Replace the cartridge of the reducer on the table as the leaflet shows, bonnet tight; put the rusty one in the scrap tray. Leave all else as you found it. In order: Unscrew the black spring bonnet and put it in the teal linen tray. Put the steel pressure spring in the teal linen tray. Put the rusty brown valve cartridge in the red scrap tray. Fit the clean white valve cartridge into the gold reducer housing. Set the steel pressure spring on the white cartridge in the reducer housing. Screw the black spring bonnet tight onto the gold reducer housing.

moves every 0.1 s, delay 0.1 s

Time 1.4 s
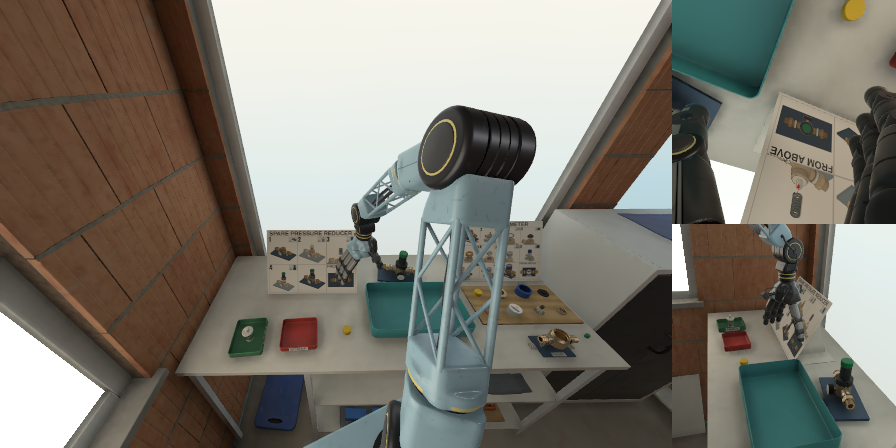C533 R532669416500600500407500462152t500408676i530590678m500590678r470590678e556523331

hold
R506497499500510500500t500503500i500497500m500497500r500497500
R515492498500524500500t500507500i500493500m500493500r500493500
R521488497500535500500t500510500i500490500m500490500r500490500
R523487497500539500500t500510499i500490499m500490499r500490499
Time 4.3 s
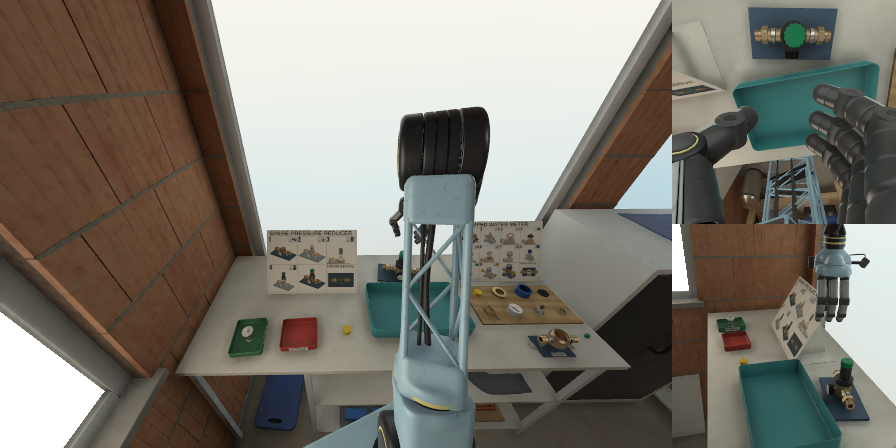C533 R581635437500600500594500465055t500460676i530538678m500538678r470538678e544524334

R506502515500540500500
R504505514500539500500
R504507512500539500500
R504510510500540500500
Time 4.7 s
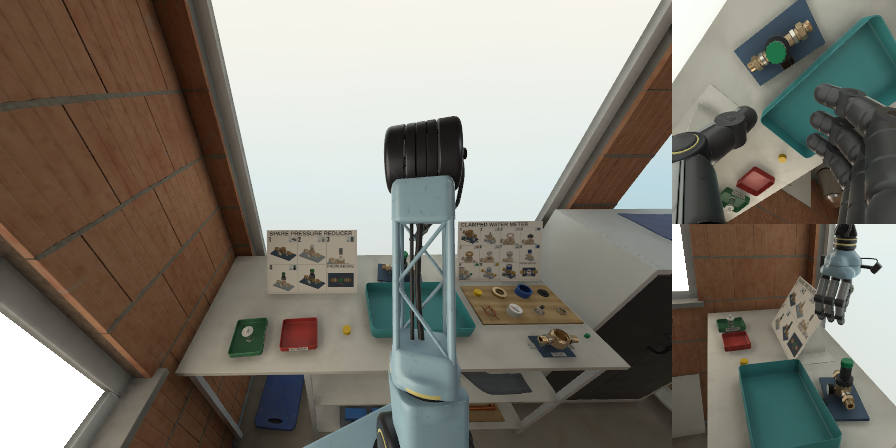C533 R583636443500600500558500419056t500459676i530538678m500538678r470538678e541529342

R504513508500540500500
R502515508500540500500
R502518506500540500500
R501520505500539500500
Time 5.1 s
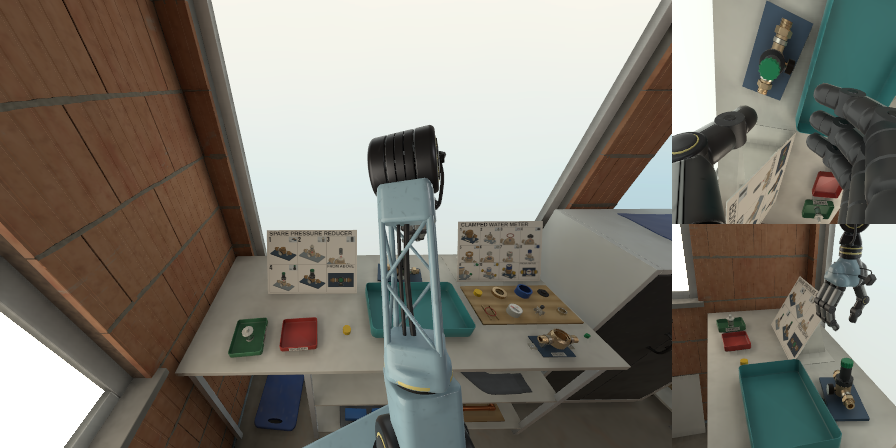C533 R584643446500600500502500400056t500459676i530538678m500538678r470538678e536534348

R501519503500533500500
R501514501500524500500
R501510500500517500500
R500510500500515500500e485510509
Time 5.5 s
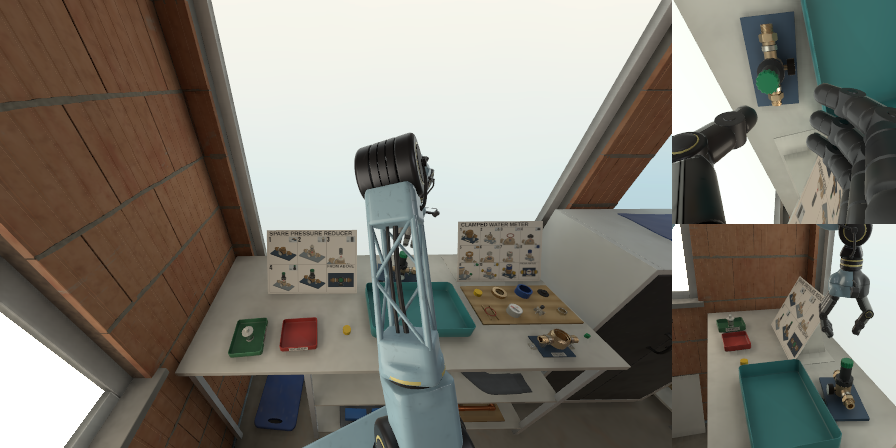C533 R585649447500600500463500407056t500459676i530538678m500538678r470538678e532538352

R499511501500515500500e469520516
R499507501500510500500e470519514
R499502501500504500500
hold
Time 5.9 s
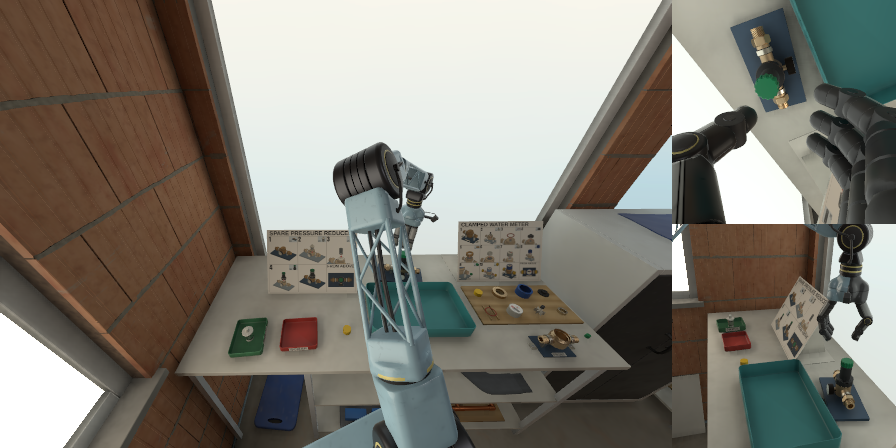C534 R585652447500600500449500414056t500459676i530538678m500538678r470538678e523544357

hold
hold
hold
R503511503e492512511
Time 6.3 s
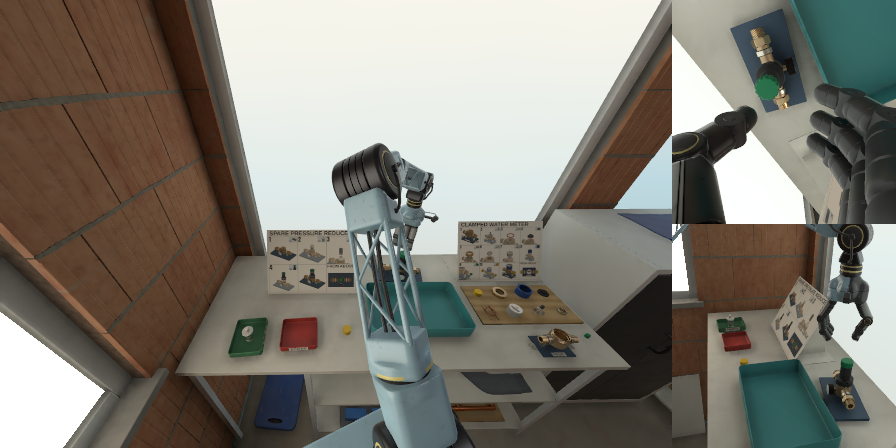C533 R585652447500600500449500414056t500459676i530538678m500538678r470538678e522544357

R505524508e491521519
R506533512e497523521
R508533511t500502500i500498500m500498500r500498500e504521519
R507532508t500504499e505518516
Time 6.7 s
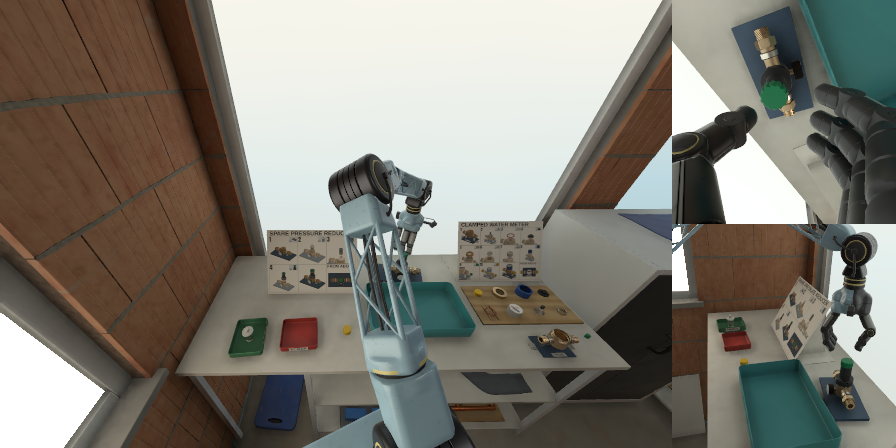C533 R587664451500600500449500414055t500459676i530538678m500538678r470538678e521553366

R504530507t500502500i500499500m500499500r500499500
R502526504i500499500m500499500r500499500
R501520501
R500512500
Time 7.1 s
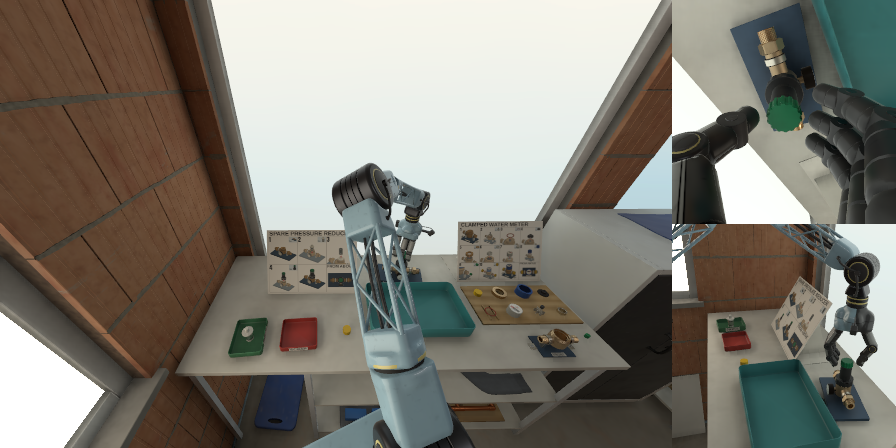C533 R588676453500600500449500414052t500461676i530537678m500537678r470537678e522559370

hold
hold
hold
hold
Rt500502500i500498500m500498500r500498500
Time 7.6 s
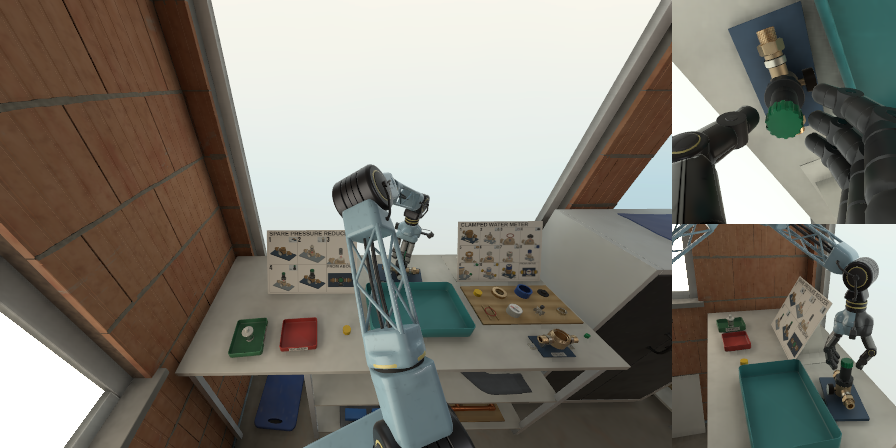C533 R588677453500600500449500414051t500462676i530536678m500536678r470536678e522559371

R499500500t500506500i500495500m500495500r500495500
Rt500509500i500492500m500492500r500492500
R499501500t500511500i500490500m500490500r500490500
Rt500506500i500495500m500495500r500495500
R500500501t500500499i500495500m500501500r500495500
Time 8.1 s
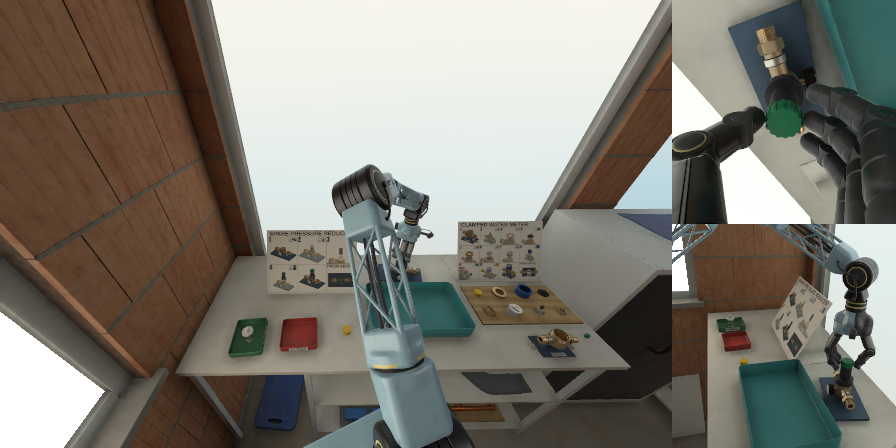C533 R588677453500600500449500414037t500469676i530528678m500529678r470528678e522559371

R501500501t500509497i500498499m500495499r500498499
R501501501500497500500t500517494i500493498m500490497r500493498
R500500500500481499500t500523492i500491497m500485496r500491497
R499499500500463499500
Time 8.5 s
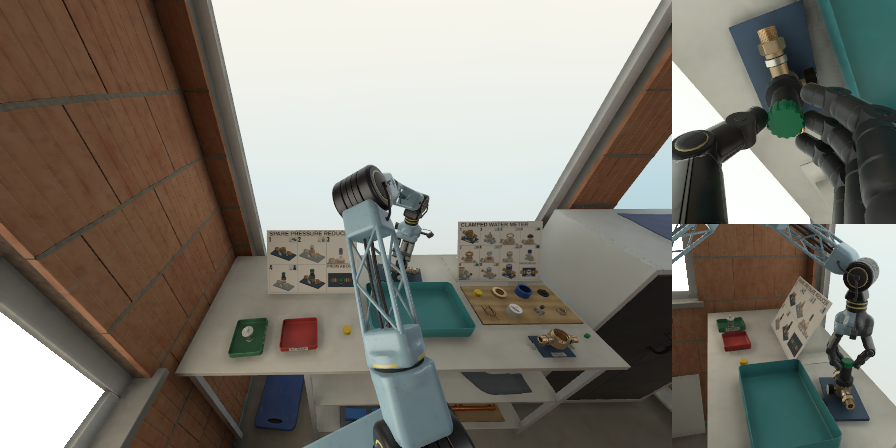C533 R588677454500600500454500411035t500473675i530522677m500531678r470522677e523559371

R499499499501454500500t500521492i500494498m500482495r500494498
R499499499501452500500t500519493
R499499498501452500500t500516495i500500501m500483496r500500501
R499499498500452500500t500514495i500502501m500486497r500502501
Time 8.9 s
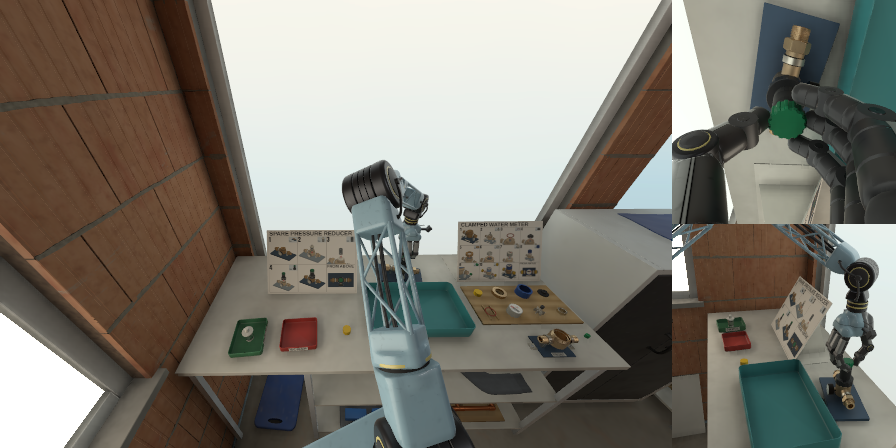C533 R588677454500600500518500402034t500474675i530515675m500531678r470515675e531554368

R499499498501452500500t500512496i500503501m500487497r500503501
R499499498501452500500t500511497i500503501m500488498r500503501
R500499498501452500500t500510497
R500499498501452500500t500510497i500502501m500487497r500502501
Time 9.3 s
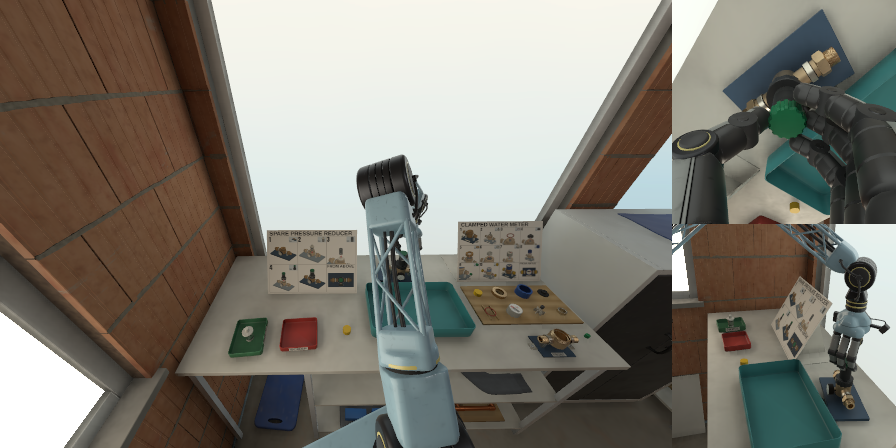C533 R587677454500600500578499437035t500474675i530519676m500531679r470519676e538550366

R500499498501452500500t500509497
R501499498500452500500
R501499498500453500500t500508497i500501500m500488497r500501500
R501499498500453500500t500508498
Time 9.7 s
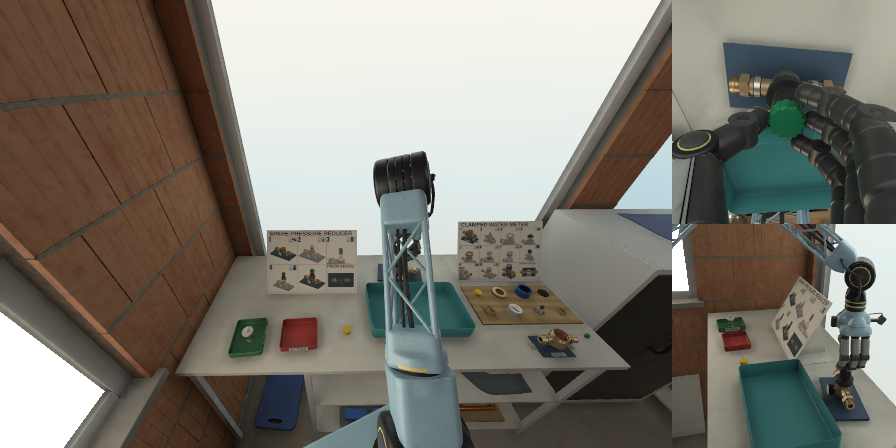C533 R587677453501600500600499503035t500473676i530520677m500531679r470520677e546547363

R501499498501452500500i500501500r500501500
R501499498500452500500t500509497
R501499499500453500500
R501499499500453500500t500510497i500499500m500486497r500499500
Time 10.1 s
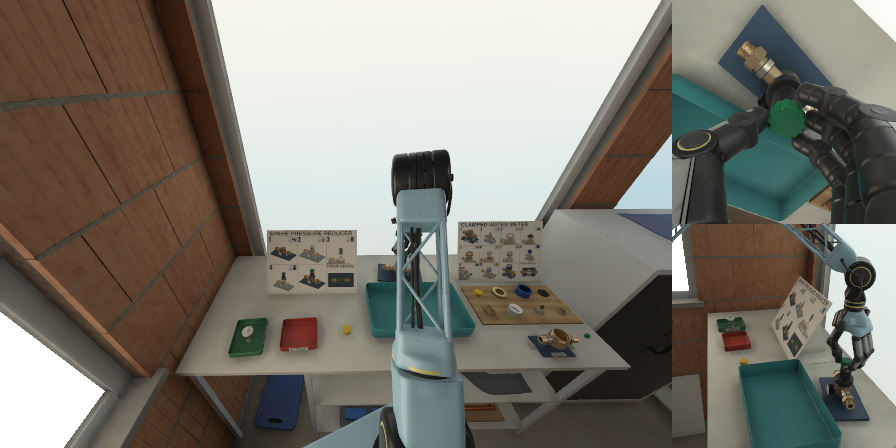C533 R587677452501600500568500573035t500473676i530521677m500531679r470521677e554545360

R502499499500453500500
R502499499500453500500
R502499499500452501500
R502499499500452501500t500509498m500487497
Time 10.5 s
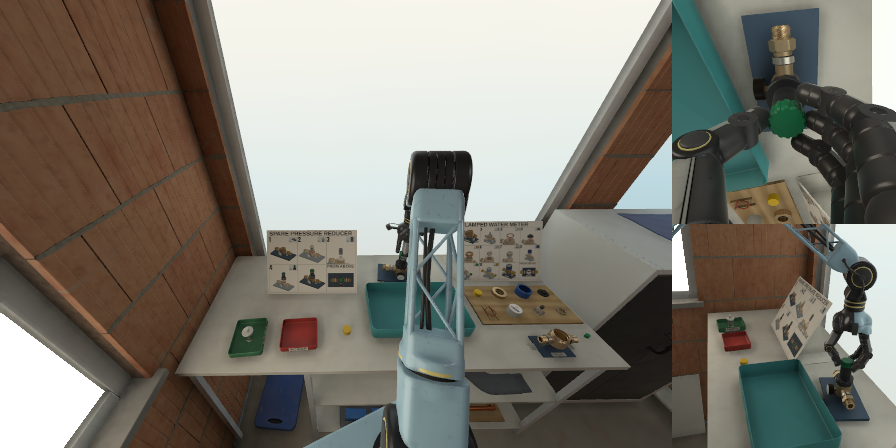C533 R588677452501600500513500599035t500474676i530520677m500532679r470520677e562544358

R501499500500453500500t500508498i500501500m500488497r500501500
R501499500500453499500t500507498
R501500500500453500500t500505498m500489497
R501500500499453500500i500501500r500501500
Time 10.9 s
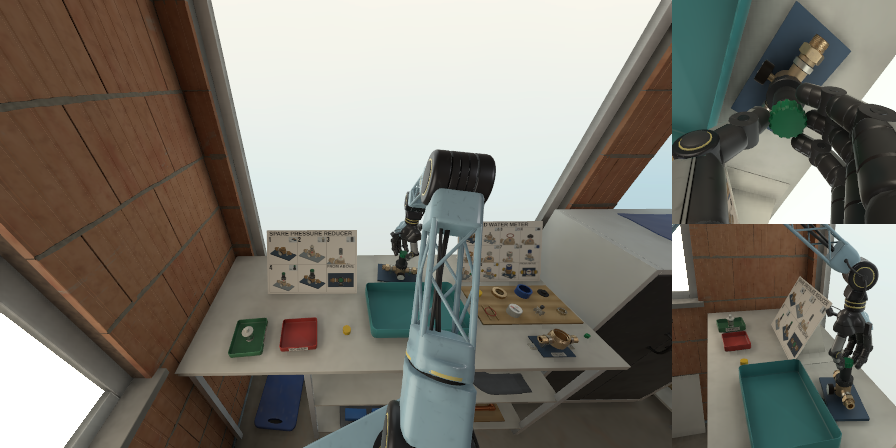C533 R588677453501600500445500584035t500474676i530520677m500532679r470520677e571544356

R501500500499453500500t500504499
R501500500500452500500t500505499m500487497
R501499499500452500500t500507498m500486497
R500500499500453500500t500508498i500499500r500499500
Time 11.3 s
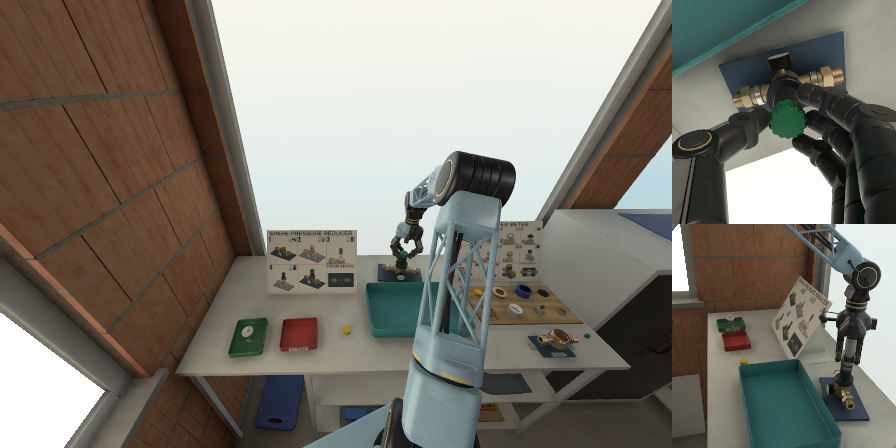C533 R589677453500600500404500528035t500474676i530521677m500532679r470521677e579546355

R500500499500453500500t500507498m500485496
R500500499500453500500m500487497e522507495
R500500498500452500500t500506498m500488497
R500500498500452500500i500501500m500489497r500501500
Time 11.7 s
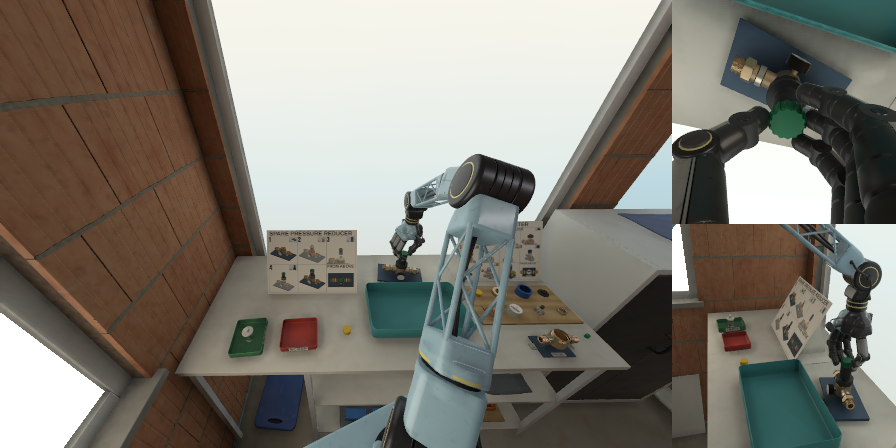C533 R588676454500600500409500459035t500473676i530520677m500531679r470520677e588548353

R500500499500453500500t500505498
R500500499499453500500m500488497
R500500498499453500500t500507498
R500500498500453500500t500509498i500499500m500488497r500499500
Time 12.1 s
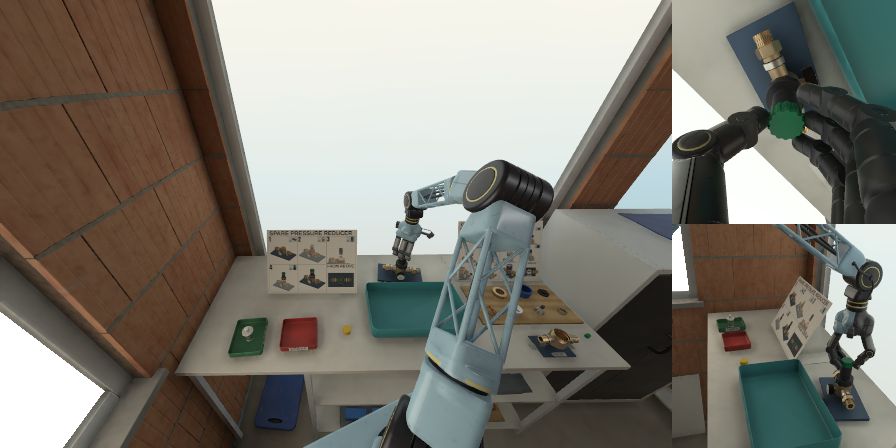C533 R588676454500600500457500410035t500472676i530521677m500530679r470521677e595552352

R500500498500465500500t500505499m500495499
R500500498500483500500t500501500i500501500m500501500r500501500
R500500498t500500499m500502500
Ri500502500m500502500r500502500
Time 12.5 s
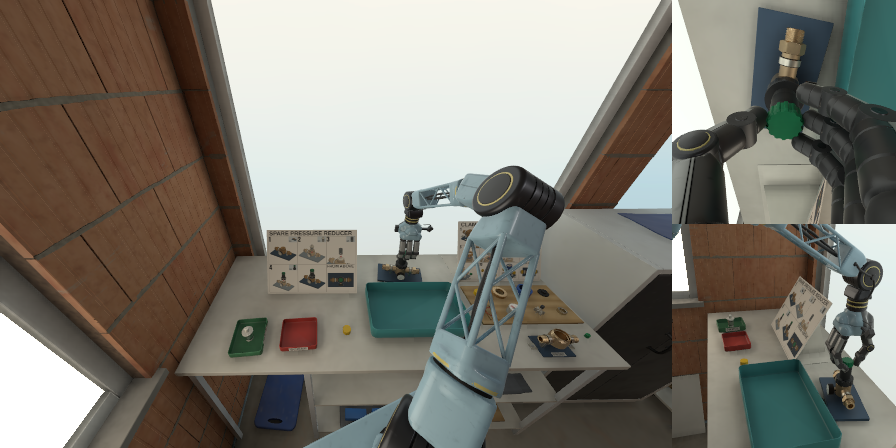C533 R588676454500600500497500400036t500471677i530521677m500530679r470521677e599553351

Rt500500499i500502500m500502500r500502500
Rt500500499i500502500m500502500r500502500
Rt500496500i500506501m500505500r500506501
Rt500493500i500510501m500506500r500510501
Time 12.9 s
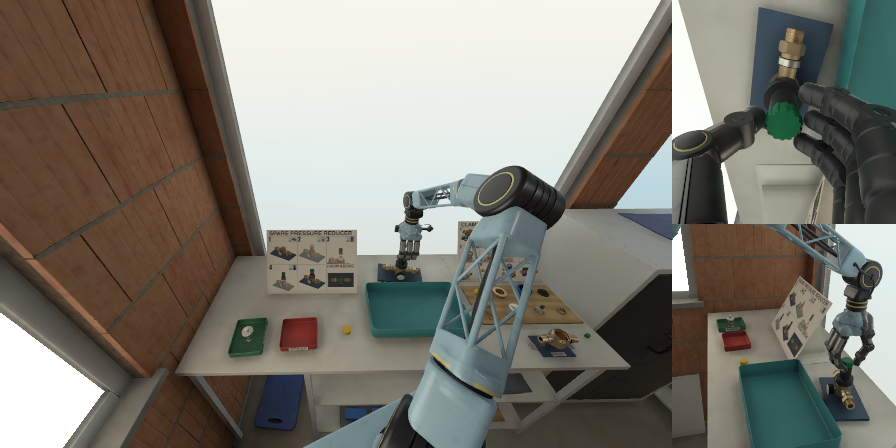C533 R588676453500600500497500400041t500468676i530523677m500532679r470523677e599553351

R499500499500508500500t500493500i500509501m500504500r500509501
R498499500500526500500t500496500i500507501m500501500r500507501
R497499501500541500500t500499499m500498499
R497499501500547500500t500501500i500502500r500502500
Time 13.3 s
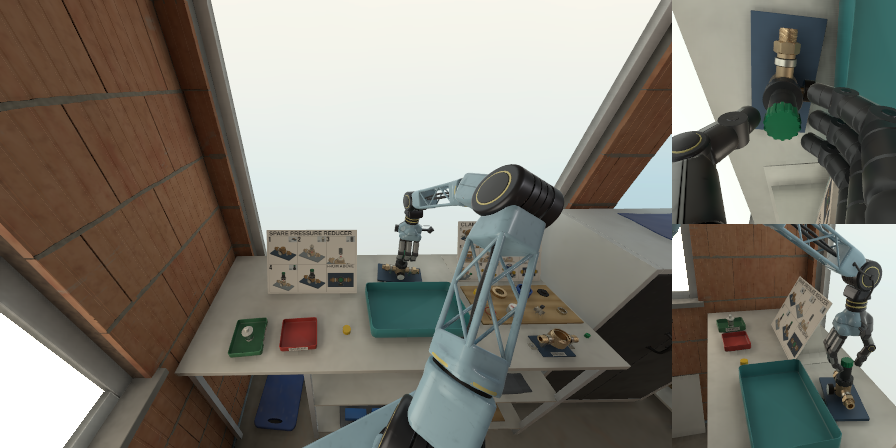C533 R588676453500600500472500404052t500462676i530533678m500537679r470533678e595551352

R500500500500548500500
R501499500500548500500m500499500
R500499500500547500500
R499500500499547500500
